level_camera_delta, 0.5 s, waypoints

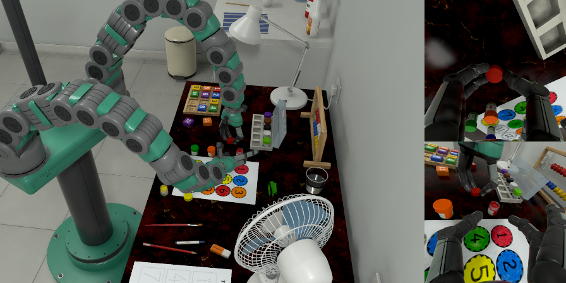R 77 1014 1063, 41 37 83, 90 -30 -30, 74, tips 0 -31 147, 12 90 139, -12 31 147. L 73 1052 1197, 0 100 0, 69 0 -72, 20, tips 0 20 144, 12 -17 146, -12 -19 146. Camera 1826, 0 67 75, 100 0 0

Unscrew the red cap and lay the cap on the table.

R500500500500500500499t500500500i500499500m500500500 L499507501500500500485t500485494i500511496m500513495
